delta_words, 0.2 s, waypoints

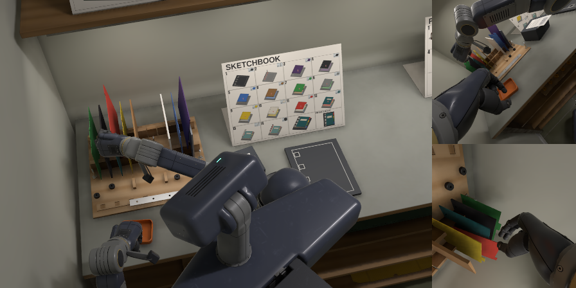R -383 1228 1045, -21 39 90, -96 8 -26, 10, tips 15 34 124, 23 59 125, 6 60 126, -10 40 66, -21 39 59. L -270 1283 690, 2 99 14, -10 14 -99, 8, tips 15 -31 124, 15 -62 125, 6 -44 74, -10 -40 66, -22 -39 60. Base. Camera 1422, -3 77 63, 100 4 0

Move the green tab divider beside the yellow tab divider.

R left 26 up 16 near 25 tipnear 1 ccw 1 tipleft 2 open 1t500499500i500501500m500500500r500500500l500500499 L right 0 tipaway 0 open 1t500500500i500499500m500500500r500500500l500500500 B500500500
